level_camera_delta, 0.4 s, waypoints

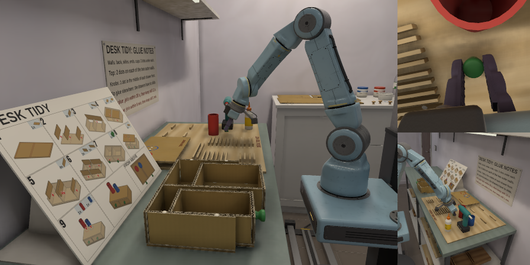R 111 300 1166, -43 90 9, 19 0 98, 21. Base. Camera 1205, -1 26 96, 100 3 0

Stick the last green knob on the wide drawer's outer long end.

R511386487502493498493 B500500500
